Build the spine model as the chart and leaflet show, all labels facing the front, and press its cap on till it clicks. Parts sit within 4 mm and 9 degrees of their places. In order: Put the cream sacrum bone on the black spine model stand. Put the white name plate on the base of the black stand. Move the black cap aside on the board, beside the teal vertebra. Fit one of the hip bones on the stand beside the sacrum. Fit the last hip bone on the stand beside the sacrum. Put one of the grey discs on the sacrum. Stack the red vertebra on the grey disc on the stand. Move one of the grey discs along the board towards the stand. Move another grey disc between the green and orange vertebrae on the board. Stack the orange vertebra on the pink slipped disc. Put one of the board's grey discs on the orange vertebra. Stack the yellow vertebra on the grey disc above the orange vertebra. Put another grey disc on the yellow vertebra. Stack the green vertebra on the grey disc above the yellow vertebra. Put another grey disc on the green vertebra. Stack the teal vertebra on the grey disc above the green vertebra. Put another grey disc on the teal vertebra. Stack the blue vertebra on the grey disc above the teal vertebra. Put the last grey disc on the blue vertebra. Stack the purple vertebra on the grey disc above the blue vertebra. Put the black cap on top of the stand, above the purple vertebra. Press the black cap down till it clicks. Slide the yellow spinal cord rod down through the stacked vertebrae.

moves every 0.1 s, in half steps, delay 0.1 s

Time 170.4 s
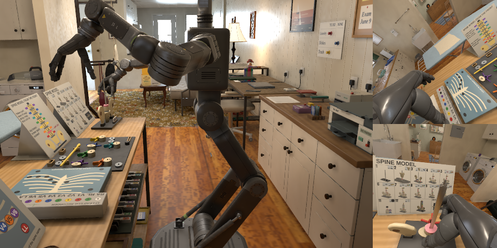C517 R372579726482589458408500539049t515503625i515589625m506543574r490541566l479539560e474530721 L407532500501600498600499503096t515512623i521394624m504394625r487393622l472396602e479521459

R502368489508538494500t500511500i500494500
R498374477508542494500t500506500i500495500
R497392471508538494500i500497500
R497418463507532495500t500502500
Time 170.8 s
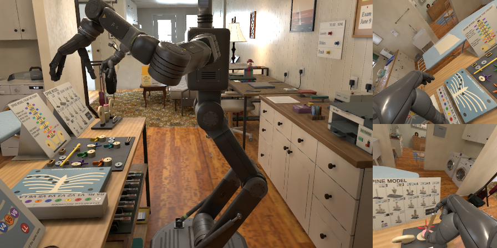C517 R374551723476592470422500562035t515512625i515581625m506543574r490541566l479539560e475523723 L407532500501600498600499504096t515512623i521394624m504394625r487393622l472396602e479521459

R496462449504526495500i500496500m500500499r500500499
R497496439504522495500t499500500i499500500m500501500r500499500
R496512445502516496500t500501500i500498500
R496510459501512497500i500501500
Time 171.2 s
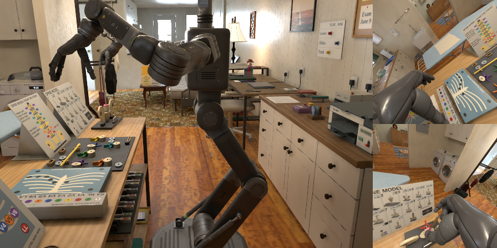C517 R374544712474594478435499576033t515513625i515578625m506544574r490540566l479539560e471523721 L407532500501600498600499503096t515512623i521394624m504394625r487393622l472396602e479522459

R496506473
R495504486t500501500
hold
hold
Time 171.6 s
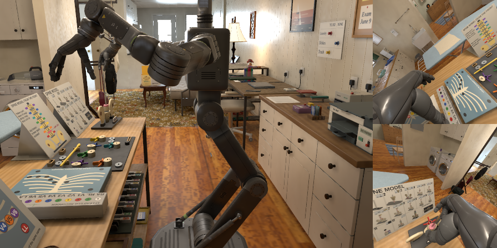C517 R375545707473594479438500578032t515514625i515578625m506544574r490540566l479539560e469523721 L407532500501600498600499503096t515512623i521394624m504394625r487393622l472396602e479521459

hold
hold
R492500503500502500500
R491500504
R491500501500500500500
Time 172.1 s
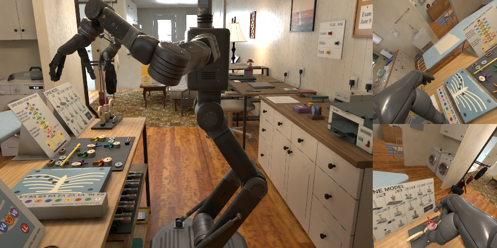C517 R374545707474594479438500579032t515515625i515578625m506544574r490540566l479539560e469523720 L407532500501600498600499503096t515512623i521394624m504394625r487393622l472396602e479521459

hold
R494502502
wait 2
B501506503
B502516509
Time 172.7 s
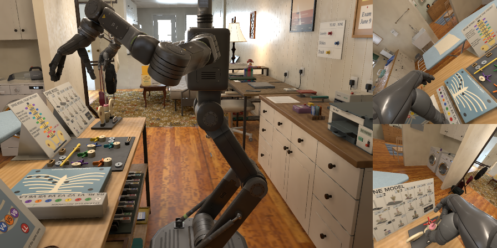C517 R374545707474594479438500578032t515515625i515578625m506544574r490540566l479539560e468523719 L407532500501600498600499504096t515512623i521394624m504394625r487393622l472396602e480521458

B503527515
B504537520
B505546525
B506553529
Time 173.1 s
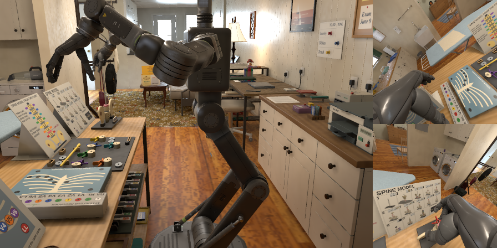C517 R368545687475594478434500575032t515515625i515578625m506544574r490540566l479539560e459523701 L411532482501600498600499509096t515512623i521394624m504394625r487393622l472396602e487521441

B506557531
B506559532
L497498502500500500500 B506560532
B506558532
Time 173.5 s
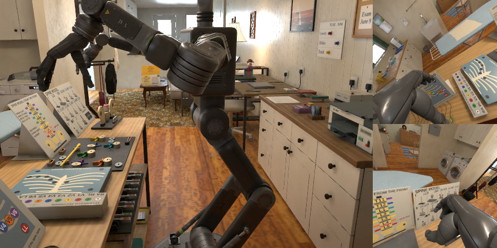C517 R358545647477594476427500568032t515515625i515578625m506544574r490540566l479539560e448523670 L420532447501600498598499518096t515512623i521394624m504394625r487393622l472396602e500521413

B505554530
B505548526
B504540521
B504531517
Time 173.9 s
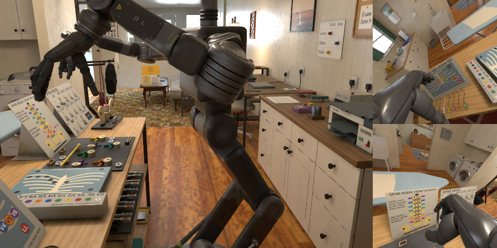C517 R353545610479594474421500562032t515515625i515578625m506544574r490540566l479539560e441523643 L432532416501600498596499527096t515512623i521394624m504394625r487393622l472396602e514521392

B503520511
B501509505
hold
hold
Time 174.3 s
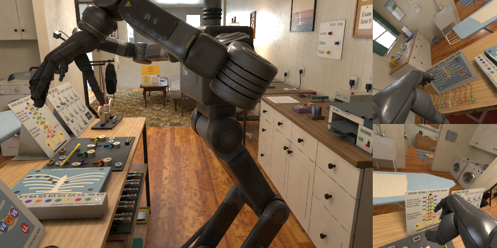C517 R351545598480594474420500560032t515515625i515578625m506544574r490540566l479539560e439523636 L437532407501600498596499529096t515512623i521394624m504394625r487393622l472396602e517521386

hold
hold
hold
hold
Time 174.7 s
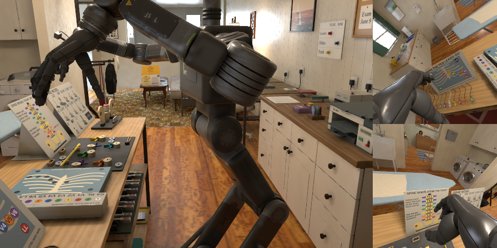C517 R351545599480594473420500560032t515515625i515578625m506544574r490540566l479539560e439524636 L437532408501600498596499529096t515512623i521394624m504394625r487393622l472396602e517521387

hold
hold
R496510498500502500500 L496502501500500500500
R497520492502504499500
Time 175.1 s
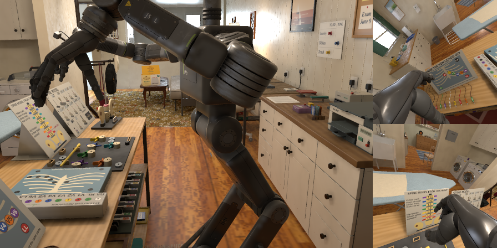C517 R351545599480594473420500560032t515515625i515578625m506544574r490540566l479539560e439524636 L437532407501600498596499529096t515512623i521394624m504394625r487393622l472396602e517521386

R501544484503510498500
R504568478503518498500
R507594471504526495500 L495502496
R509614464505534494500
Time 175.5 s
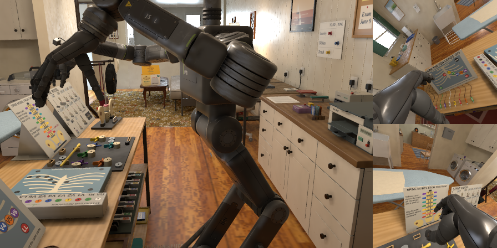C517 R354559594479595478428500569032t515515625i515578625m506544574r490540566l479539560e437528633 L437532408502600498596499529096t515512623i521394624m504394625r487393622l472396602e517522387

R510624462507538493500
R511626460506540491500e491536480
R511624460506542491500e488538472
R510624462506542491500e489544464
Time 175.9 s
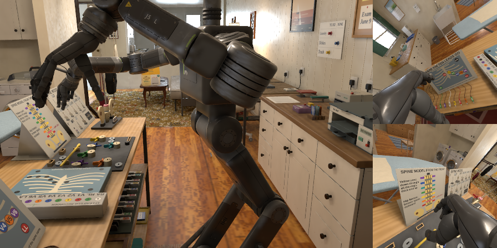C517 R357585586480597489451500587032t515515625i515578625m506544574r490540566l479539560e430539623 L437533408502600498596499529096t515512623i521394624m504394625r487393622l472396602e517522387

R510626462503542491500e492550457 L496500498500500500500
R510624462503540491500e496552456
R509612464503532491500e501546463
R505592472503524493500e506536474
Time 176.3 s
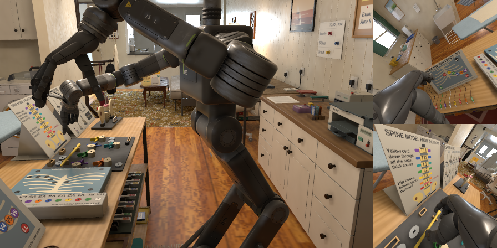C517 R361610579485599496477500597032t515515625i515578625m506544574r490540566l479539560e426551606 L437533407502600498596499529096t515512623i521394624m504394625r487393622l472396602e517522387

R501568480501516497500e510522493
R498548487501510497500
R497530492499506498500
R494516495
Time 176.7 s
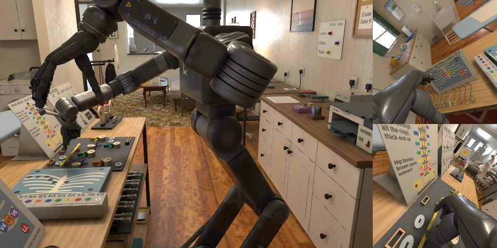C517 R362619576486599498485500599032t515515625i515578625m506544574r490540566l479539560e426555599 L437533407502600498596499529096t515512623i521394624m504394625r487393622l472396602e517521387

hold
hold
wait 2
R494508499
hold
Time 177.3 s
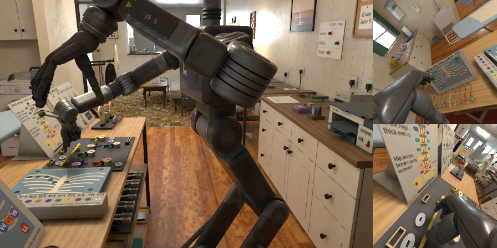C517 R362620576486599498486500599032t515515625i515578625m506544574r490540566l479539560e426555599 L437533407502600498596499529096t515512623i521394624m504394625r487393622l472396602e517521387

hold
R493508500
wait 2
R490510500
R484518499
R472534498502498499500
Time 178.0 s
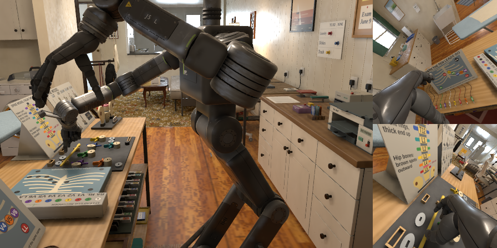C517 R362621576486599498486500599032t515515625i515578625m506544574r490540566l479539560e426556598 L437533407502600498596499529096t515512623i521394624m504394625r487393622l472396602e517521387

R459546497
R459550497 L493500497
R468548500t500503500i500497500
R480538502t500505500i500495500
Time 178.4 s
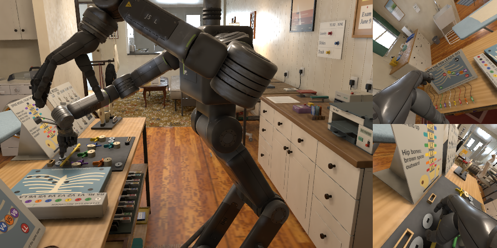C517 R356629575487599498484500599031t515515625i515578625m506544574r490540566l479539560e424558588 L436533407502600498596499529096t515512623i521394624m504394625r487393622l472396602e517522387

R486526507
Rt500505500i500495500
Ri500495500
Rt500505500
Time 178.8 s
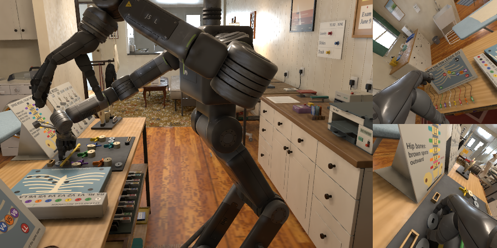C517 R355631576486599498485500599026t515517625i515573625m506544574r490540566l479539560e424558587 L437533407502600498596499529096t515512623i521394624m504394625r487393622l472396602e517521387

Rt500504499i500497499
Rt501509499i501494499m500499497r500500498l500501498
Rt501510498i501493498r500500497l501500497
R491512501i501492499m500500497l501501497
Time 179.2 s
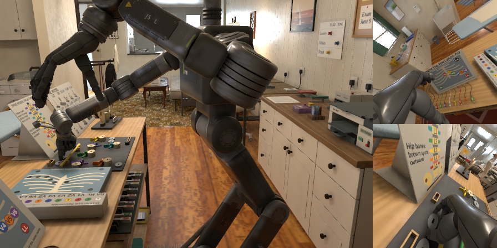C517 R355631576486599498485500599025t515518625i516571625m506543572r490540565l479539558e424558587 L437533407502600498596499529096t515512623i521394624m504394625r487393622l472396602e517522387

R490504502t501511499m500500497r500500497l501501497
R490492502t501510499m500500497r500500497
R488474508500502500500m500500497l500500498
R491466518500506500500i501491498m500500497r500500497l500500498
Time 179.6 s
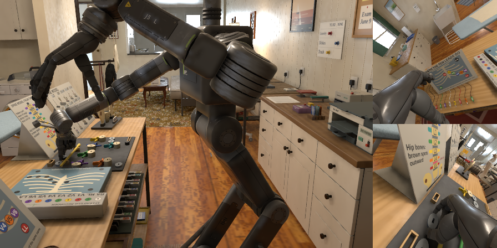C517 R355629576486599498485500599023t515520625i515572626m506543569r490540562l479540555e424557589 L436533407502600498596499529096t515512623i521394624m504394625r487393622l472396602e517522387

R492478552500512500500t500506499i500493499m500500497l500500498
R492496586499518498500t500504499i500495499r500501498l500501498e519482591
R492506615499524498500m500501499r500502500l500501500e522482594
R490508626500528500500m500500501l500500501e526482589
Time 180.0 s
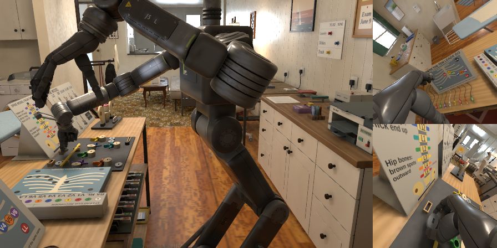C517 R355624593486599500497500600024t515519624i515572625m507544566r490541559l479541553e425554598 L437533407502600498596499529096t515512623i521394624m504394625r487393622l472396602e517522387

R491510631500530500500e527484584
R491510623500526500500
R491520599500520500500
R493532573502516499500
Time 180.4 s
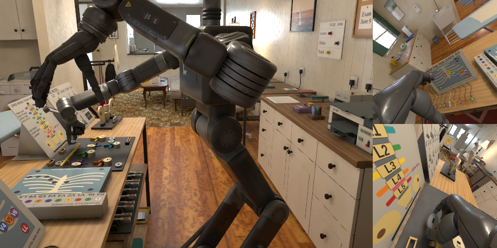C517 R356624616486599502514500599024t515519624i515572625m506544567r490542560l478540554e426553604 L437533408502600498596499529096t515512623i521394624m504394625r487393622l472396602e517522387

R492542545502512499500
R492546530
R493538525503506498500
R493528525
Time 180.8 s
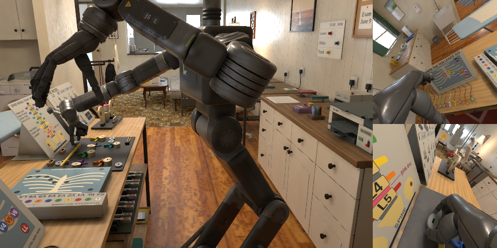C517 R356631621486599502518500598024t515519624i515572625m506544567r490542560l478540554e425555599 L436533407502600498596499529096t515512623i521394624m504394625r487393622l472396602e517522387

hold
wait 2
Rt500503500i500498500
R492512523t500499500i500499500
Ri500501500
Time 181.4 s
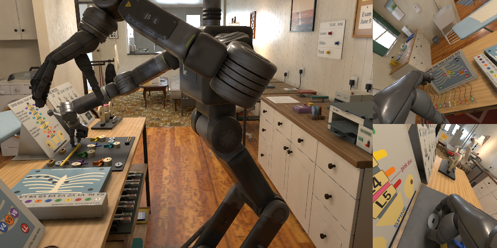C517 R356631621486599503518500598025t515518624i515572625m506544567r490542560l478540554e425555598 L437533408502600498596499529096t515512623i521394624m504394625r487393622l472396602e517522387

R492510523t500498500i500502500
R492506520502506499500t500498500i500503500
R491496516t500497500i500503500
R493482497502502499500t500496500i500506500m500500503r500500502l500500502
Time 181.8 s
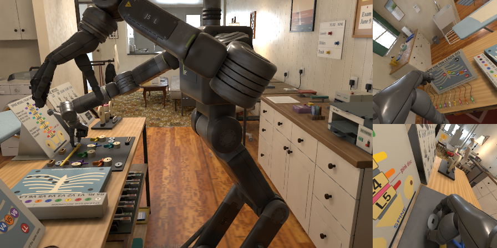C517 R356629621486599503518500598028t515516624i515575625m506544567r490542560l478540554e425554600 L437533407502600498596499529096t515512623i521394624m504394625r487393622l472396602e517522387

R492472471500496500500m500500505r500499504l500499504
R497472429499488498500m500500505r500499505
R500476395499482498500m500500504r500499503l501499503e522488556
R505482375499478498500r500500502e515492539
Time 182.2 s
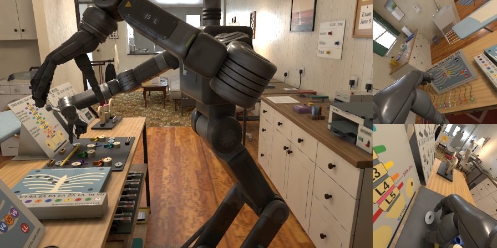C517 R357621608486599502511499599034t515513624i515580625m506543572r490540564l478539558e426553605 L437532408502600498596499529096t515512623i521394624m504394625r487393622l472396602e517522387

R510490367499476498500l500500501e512500524
R510498364499476498500m500500501r500500501l500500501e507508507
R509506365500476500500e503510493
R506512379500478500500
